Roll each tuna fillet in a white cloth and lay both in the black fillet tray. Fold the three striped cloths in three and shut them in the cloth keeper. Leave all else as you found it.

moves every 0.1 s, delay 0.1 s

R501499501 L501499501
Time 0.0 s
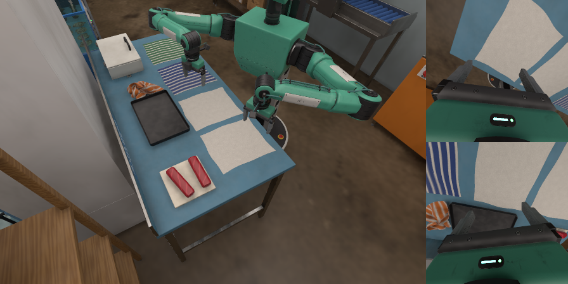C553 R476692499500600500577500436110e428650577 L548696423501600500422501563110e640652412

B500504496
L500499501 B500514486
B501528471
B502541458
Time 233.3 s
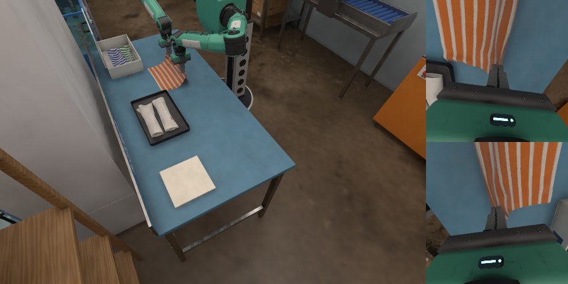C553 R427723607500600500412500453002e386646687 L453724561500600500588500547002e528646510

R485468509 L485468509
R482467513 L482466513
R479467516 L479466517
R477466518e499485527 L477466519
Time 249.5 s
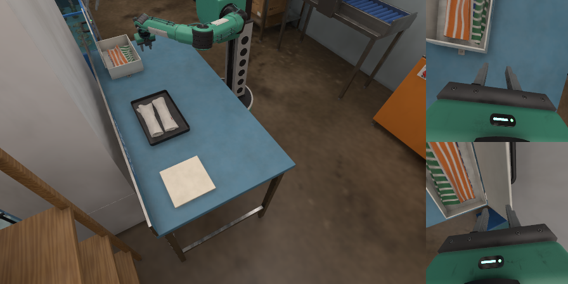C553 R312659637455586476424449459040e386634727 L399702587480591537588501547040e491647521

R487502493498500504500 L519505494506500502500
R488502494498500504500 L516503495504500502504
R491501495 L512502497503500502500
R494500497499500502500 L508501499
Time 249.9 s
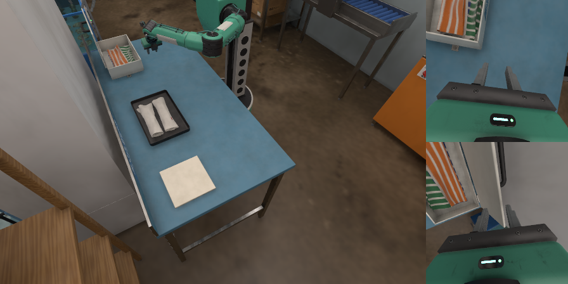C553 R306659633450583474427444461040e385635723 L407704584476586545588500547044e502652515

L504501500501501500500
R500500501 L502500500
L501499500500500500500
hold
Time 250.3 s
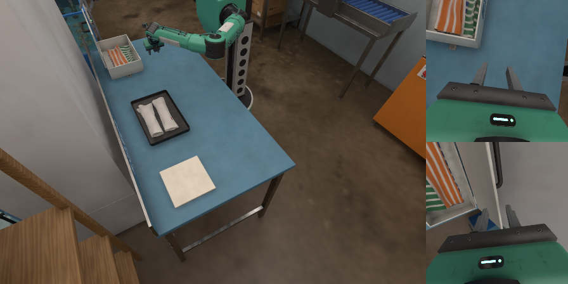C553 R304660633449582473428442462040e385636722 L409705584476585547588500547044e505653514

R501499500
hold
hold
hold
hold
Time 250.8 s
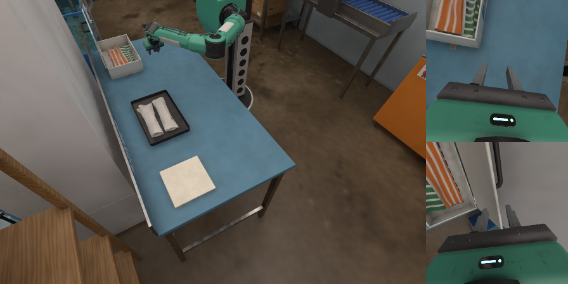C553 R304660632449582473428442462040e385636722 L409704583475585547588500547044e505653514

hold
R501499501 L500500501
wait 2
L501499501
hold
R501500501500500500503
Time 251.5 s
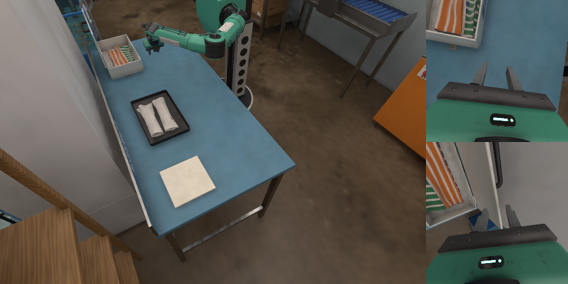C553 R304660633449582473428442462040e385636722 L409705584475585547588500547044e504653514

R499504500
R497510498
R496515497
R495517497
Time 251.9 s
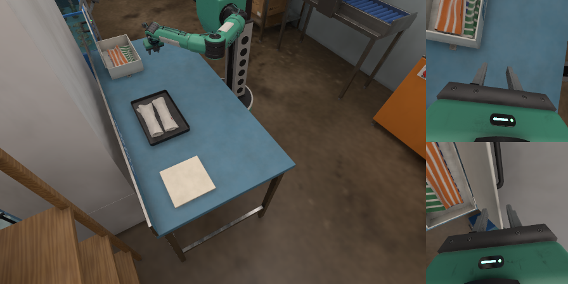C553 R303663632449582473428442462043e384637722 L409705584475585547588500547044e504653514

R496517497
R497517498
R497513499
R499509500
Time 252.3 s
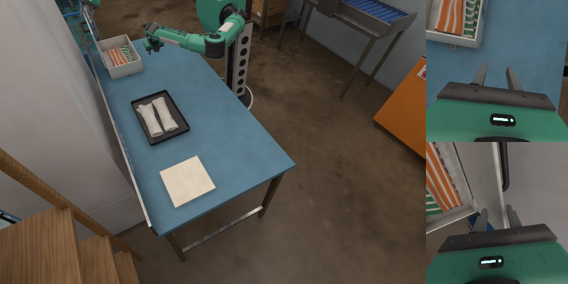C553 R300671631449582473428442462043e383641720 L409705584475585547588500547044e504653514

R504505501
R508502504500500500497
R512503507
R515503508500500500496
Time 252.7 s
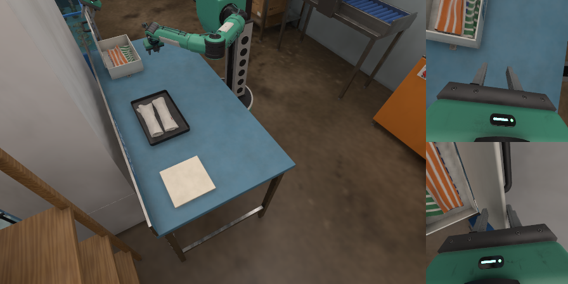C553 R302673631449581473428442462041e383642722 L409705584475585547588500547044e504653514

R516503509
R516502509
R517503510
R518503510
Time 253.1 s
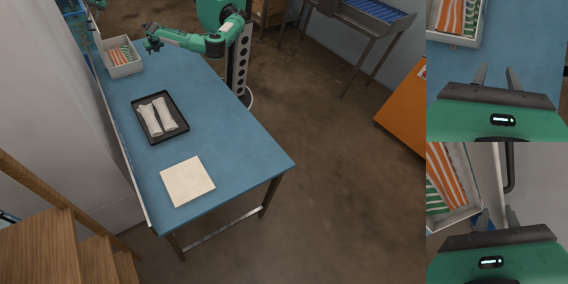C553 R308674635449581473428442462039e383642729 L409705584475585547588500547044e504653514

R519504511
R520505511500500499497
R521506512
R522508512
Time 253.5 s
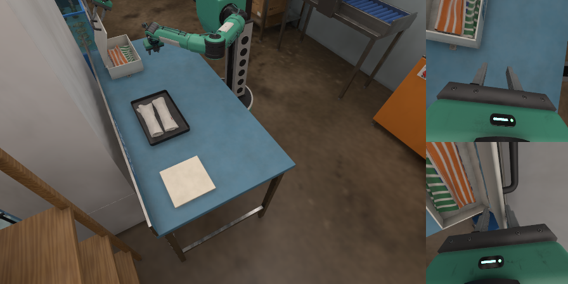C553 R316676639449582473428442462036e384642737 L409705584475585547588500547044e504653514

R521509512e503501515
R521511512
R521512511
R521513511
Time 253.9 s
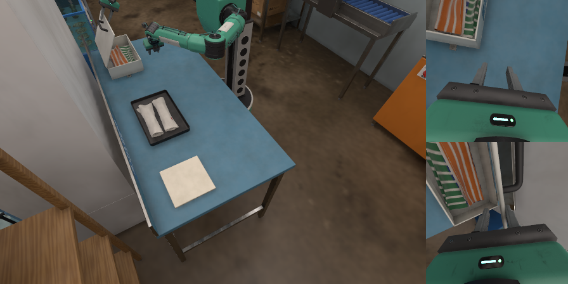C553 R325681644449582473428442462036e386643745 L409705584475585547588500547044e504653514

R519514510
R518514509
R517515508
R516516508
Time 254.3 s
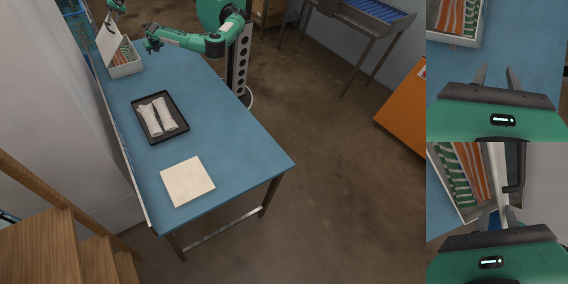C553 R332687648449582473428442462036e388646751 L409705584475585547588500547044e504653514

R515516508
R514517508
R513518507e502504507
R512519507500500500503
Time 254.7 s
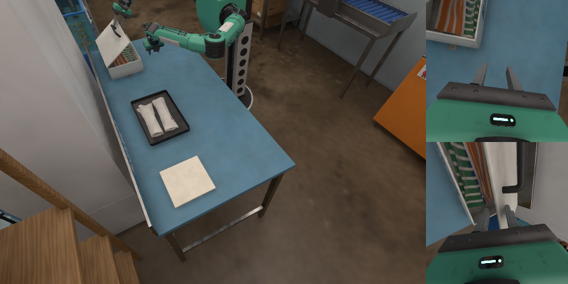C553 R338695651449582473428442462036e389649756 L409705584475585547588500547044e504653514

R511519506
R511520506
R510520505
R509518504501500500504
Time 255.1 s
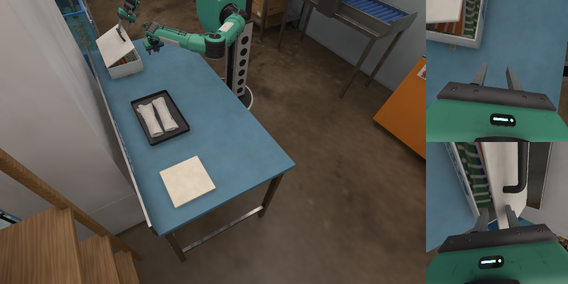C553 R343704653449582473428442462039e390652759 L409705584475585547588500547044e504653514

R508518504501500499500
R507518504
R506517503501500498500
R505515502501500497500
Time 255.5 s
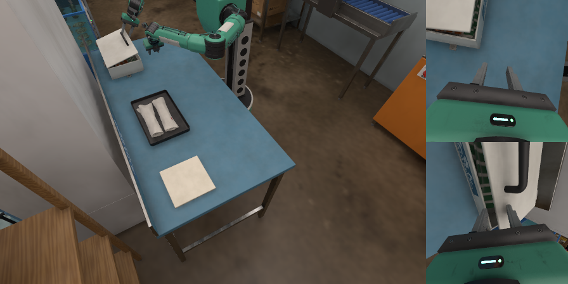C553 R345712655450583474427444461043e390655760 L409705584475585547588500547044e504653514

R504513502501500498503
R504512502501500498500
R503511502501500498500
R502509501501500499500e498501496
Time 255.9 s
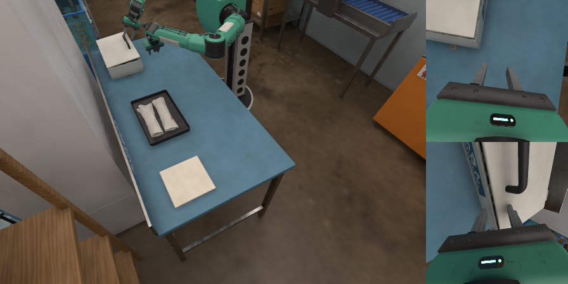C553 R347718655453585475425447461046e389657760 L409705584475585547588500547044e504653514

R502507500501500499500e498499496
R502504500
hold
hold
R503496501501500499503 L504498500499500500506
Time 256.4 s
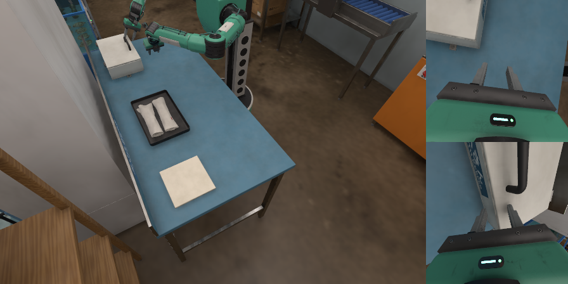C553 R347721656454585476425448460047e389657759 L409704584475585547588500547044e504653514

R505490502501500499506 L507496499499500500512
R507483503 L511494499498500499500
R509479505500500500505 L514493498498500498505
R512478506 L516492499497500498500
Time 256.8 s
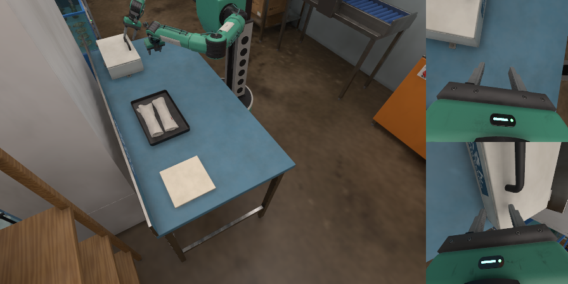C553 R348717656454586476424449460053e390656760 L411703583476586545588500547056e506652513

R516479507501500498507 L517492498497500499506e509492499
R521479508502500497500 L517491498497500498500e510489499
R525477509503500496506 L518491498496500498506e509491499
R529476510503500494500 L519491498496500498500
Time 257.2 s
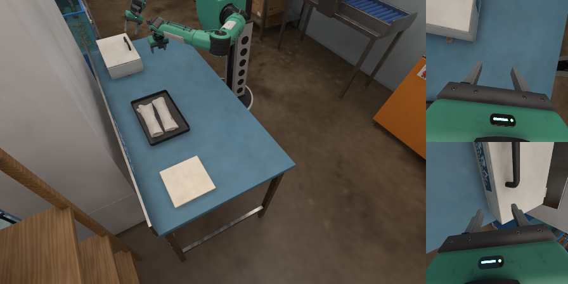C553 R355708659456587477423451459065e392653764 L418700582478588541588500547067e510648513

R531477511503500493506 L519491497497500498505
R531479511504500494500e505487504 L517491498497500498500
R530480510504500494507 L515492498497500498506
R527482509503500494500 L514493498497500498500
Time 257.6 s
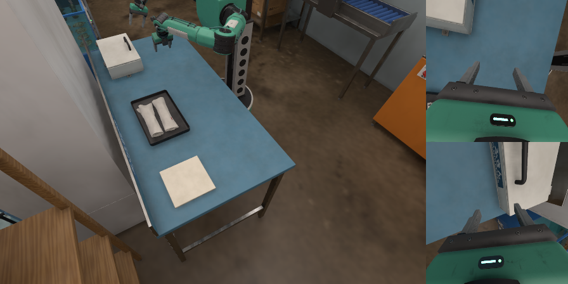C553 R368699664464591481419460457077e395648767 L425696581480591537588500547078e515646512

R524485508503500495506 L512494499498500499506
R518489506503500496500 L509496500498501499500
R512493504502500497500 L506497500
R505496502
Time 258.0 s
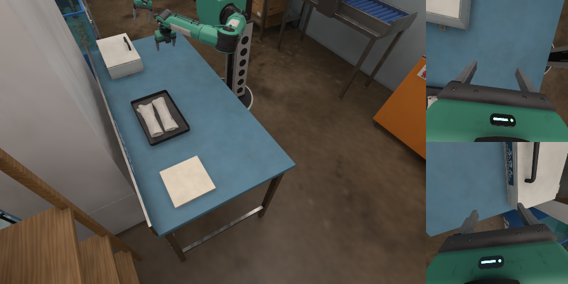C553 R378693667471595485417468456090e396645768 L430694580482593533588500547090e518644512

L501499500
hold
hold
hold
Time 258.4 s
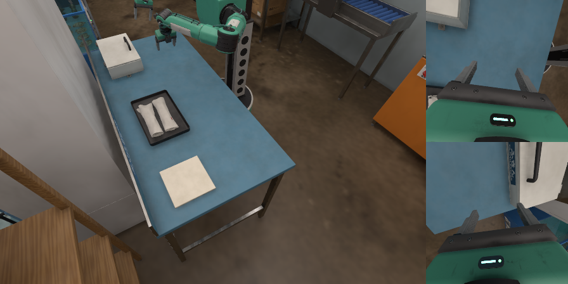C553 R379692667472595486416469455090e396645768 L430694580483593533588500547090e518644512

hold
hold
hold
hold
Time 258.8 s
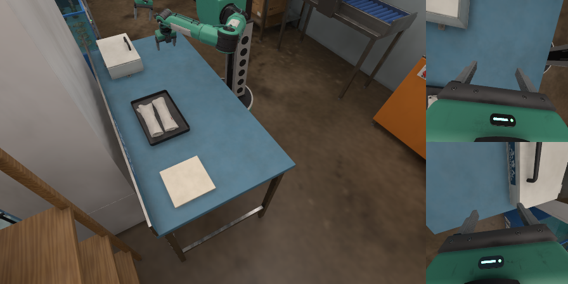C553 R379692667472595486416469455090e396645768 L430694580483593533588500547090e518644512

hold
hold
hold
hold
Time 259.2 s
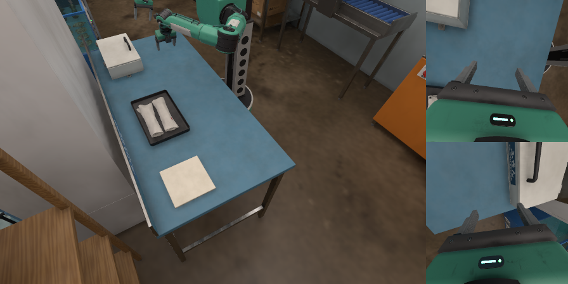C553 R379692667472595486416469455090e396645768 L430694580483593533588500547090e518644512

done
